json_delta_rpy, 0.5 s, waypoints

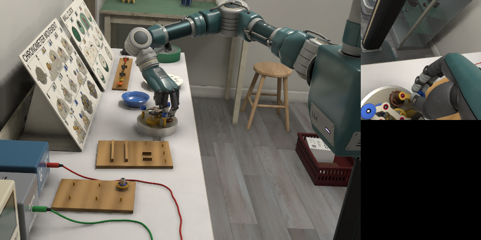R 441 -282 73, -5 5 -100, -62 78 8, 3, tips 19 39 122, 23 53 124, 7 61 126, -11 43 56, -22 42 51. Camera 599 921 623, -15 -89 -43, -99 13 8

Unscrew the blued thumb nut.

{"arm": {"position": {"x": 4.9, "y": 4.2, "z": -0.3}, "rotation": {"roll": -0.1, "pitch": 0.1, "yaw": 40.0}, "grip": 0.00, "thumb": {"thumb_x": -1.4, "thumb_y": -0.3, "thumb_z": 0.6}, "index": {"index_x": 0.4, "index_y": 0.5, "index_z": -0.3}, "middle": {"middle_x": -0.2, "middle_y": -1.7, "middle_z": -0.4}, "ring": {"ring_x": -0.2, "ring_y": 0.3, "ring_z": 0.0}, "little": {"little_x": 0.4, "little_y": 0.0, "little_z": -0.1}}}
